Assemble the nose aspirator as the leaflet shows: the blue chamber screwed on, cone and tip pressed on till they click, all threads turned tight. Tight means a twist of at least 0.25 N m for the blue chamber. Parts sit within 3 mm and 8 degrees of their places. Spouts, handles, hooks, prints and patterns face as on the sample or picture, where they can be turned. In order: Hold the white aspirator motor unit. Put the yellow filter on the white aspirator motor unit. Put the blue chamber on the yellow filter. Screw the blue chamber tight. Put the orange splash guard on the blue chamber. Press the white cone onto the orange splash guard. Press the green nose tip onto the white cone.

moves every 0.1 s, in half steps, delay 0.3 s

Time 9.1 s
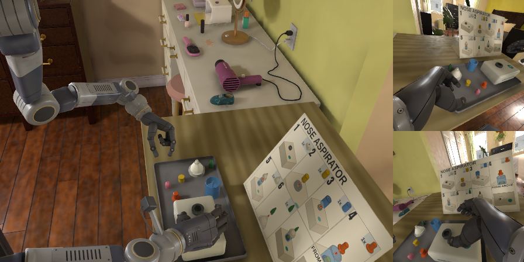C540 R505683388505557582598483505070t514504624i521590625m504589625r488590622l473592608e405643322 L477701460506568427400500491016t515475625i515432626m506456574r490460566l479461559e396643446

L533500465525492504500
L535502462528492503500
L536502465528490503500
L531504471523492503500
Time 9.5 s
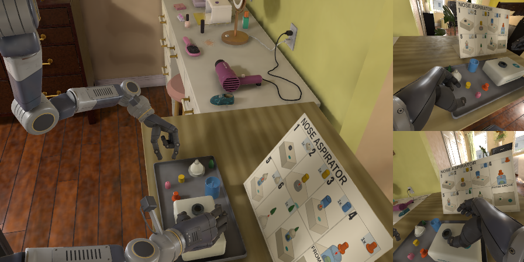C540 R505683389505557582598483505070t514504624i521590625m504589625r488590622l473592608e405643322 L481701457507576435401499488016t515475625i515432626m506456574r490460566l479461559e397645439

L520504479517496502500
L508504488508498502500
hold
hold
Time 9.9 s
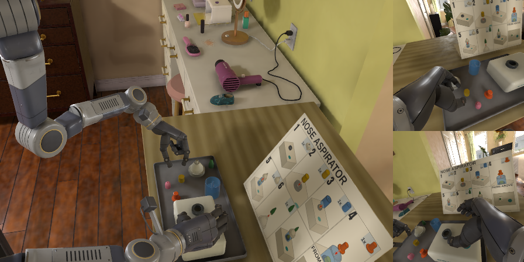C540 R506683388505557582598483505070t514504624i521590625m504589625r488590622l473592608e405643322 L488702450509587451402500481016t515475625i515432626m506456575r490460566l479461559e408646417

hold
R498498499
hold
R498508499 L501504494
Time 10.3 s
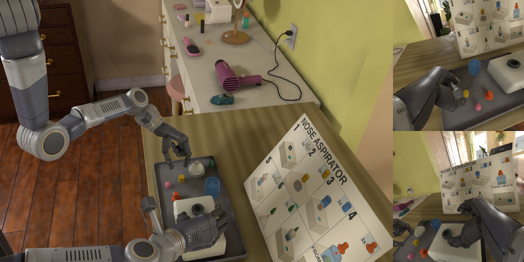C540 R505683388505557582598483505070t514504624i521590625m504589625r488590622l473592608e405643322 L489703450509588453402500481016t515475625i515432626m506456575r490460566l479461559e410645413

R498526499 L506518483
R500538500 L509528478
R500544500 L509530482
R497540501 L505524489503500499500
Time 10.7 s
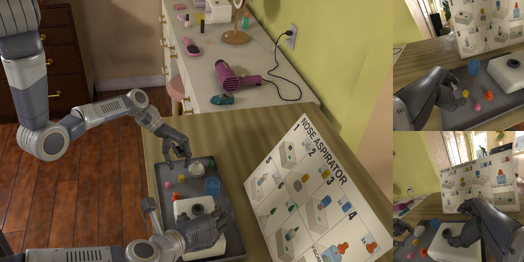C540 R505685388505557582598483505070t514504624i521590625m504589625r488590622l473592608e405643322 L490704449509588453402500481016t515475625i515432626m506456575r490460566l479461559e410645413

R497528501 L499516497
R498518499 L498508499500500500500t500493500i500506500
R498516499 L498504499
R498512499 Li500506500
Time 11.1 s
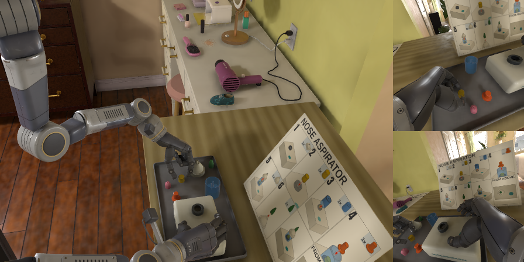C540 R505694389505557582598483505070t514504624i521590625m504589625r488590622l473592608e408644322 L492710445509588453402500481016t515475625i515432626m506456575r490460566l479461559e411645413

Rl498499500 L498500499t500495500i500507500
Rl496499501 Lt500498499i500503499
R497506501 Lt501494498i501507498m500500499r500500499
Rr498500500l496497502 Lt501490496i502510496m500500497r500500497l501500497
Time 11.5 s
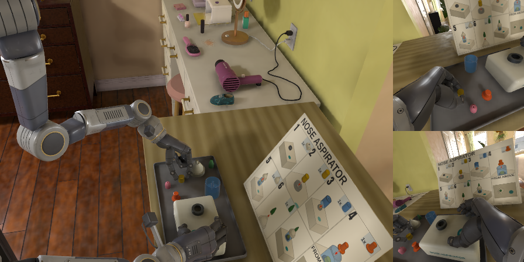C540 R506696389506557582598482505070t514504624i521590625m504589625r489590621l475593608e409644323 L491711445509588453402500481007t515469625i515437626m506456574r490460566l479461559e410645413

Rl495498501 Lt501487496i502511496
Rl494498501 Lm500500497r500500497
L500500500m500500497r500500497l501500498
Rl493499500 Li501511497m500500497l500500498
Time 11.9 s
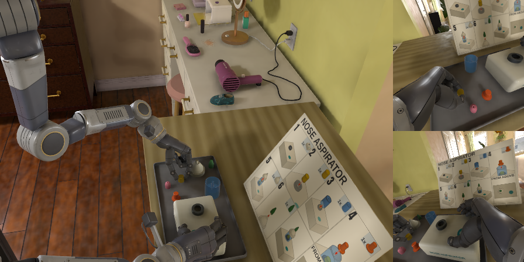C540 R506696389506557582598481505070t514504624i521590625m504589625r488590621l475592608e409644323 L491711445509588453402500481006t515468624i516439625m506456573r490460564l479461558e410645413

Rr498501500 Lm500500497r500500497l500500498
L500498500m500500497r500500497l500500498
Rl493500500
L500496500t502488497i502511496m500500497r500499497l500499498
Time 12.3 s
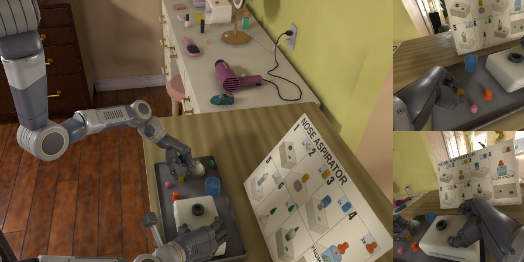C540 R506696389506557582598481505070t514504624i521590625m504589625r488590621l475591608e409644323 L491711446509588453402500481005t515468624i515439625m506456569r491460561l479461555e410645414

Rl493501500 L501480498
L502462492m500500497
L509448469m500500497r499499499l500499499
Rr499501501l493500500 L516444443
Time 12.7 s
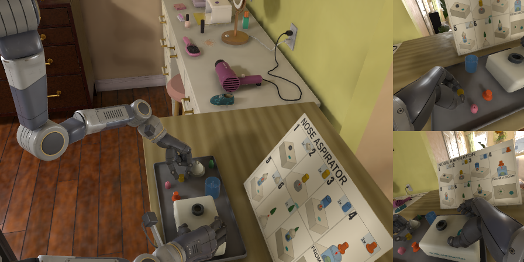C540 R506696389506557582598481506070t514504624i521590625m504589625r487590621l474591608e409644323 L491710446509588453402500481005t515468624i516439625m506456566r491460558l479460553e410645414

L520448425e513474426
L522456417m500499499r500499499l500499499
Rl493500500 L524462413
L527466413
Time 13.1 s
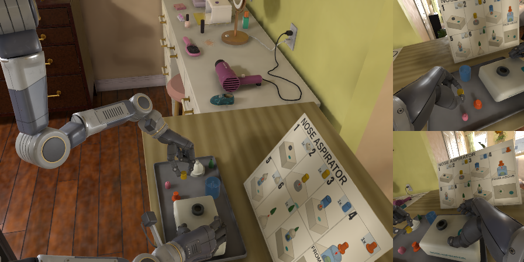C540 R505696389507557582598481505070t514504624i521590625m504589625r487591622l474592608e409644323 L494699437510588453402500481005t515468624i516439625m507456563r490459557l478459552e415642403

Rr500501500 L528472411
L527478413
L520494430
L513510453
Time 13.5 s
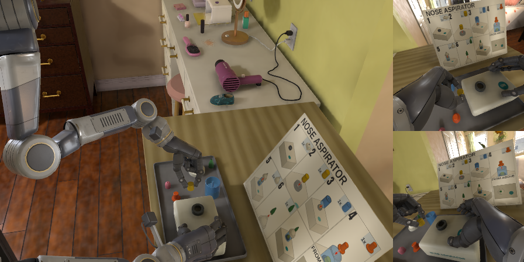C540 R506696389506557582598481506070t514504624i521590625m504589625r487590622l474592608e409644323 L500691418509588453402500481006t515468624i516439625m507455562r490458556l478458551e415635388

Rr499501499 L506510479
R497508501l492501499
L500500500
hold
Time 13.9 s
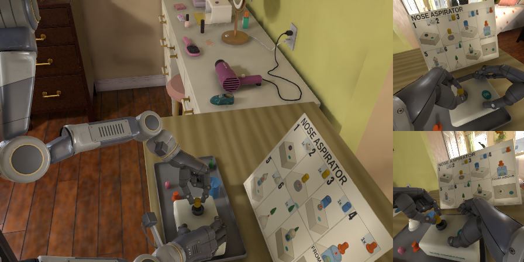C540 R506696389506557582598481506070t514504624i521590625m504589625r488590622l474592608e409644323 L504690404509588453402500481006t515468624i516439625m507455562r490458556l478458551e414630380

Rl492501499
Rl492501499 L500504500
Rl492501499 L500510500
Rl493501499 L500512500
Rr500500501l493502499 L500512500
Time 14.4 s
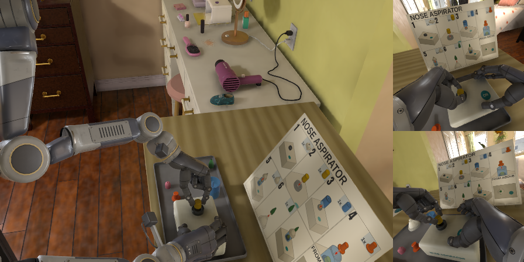C540 R506696389506557582598481505070t514504624i521590625m504589625r487591621l474592608e409644323 L504691404509588453402500481006t515468624i516439625m507455562r490458556l478458551e414629379

Rl493502499 L499514502
Rl493502498 L499514502
Rl494502498 L499510502
Rl494502498
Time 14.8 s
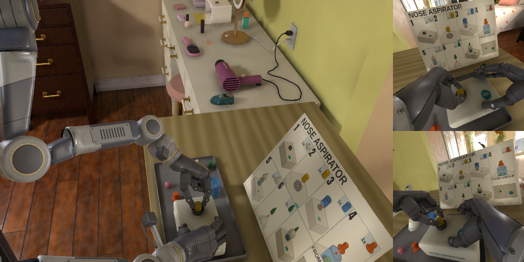C540 R506696389506557582598481505070t514504624i521590625m504589625r487591621l474592608e409644323 L504693404509588453402500481006t515468624i516439625m507455562r490458556l478458551e414630380

Rl494502498
Rl494502498
Rl494503498 Lt499491497i501509497r500499500
Rr499499500l494503498 L498502499t500497499i501503499
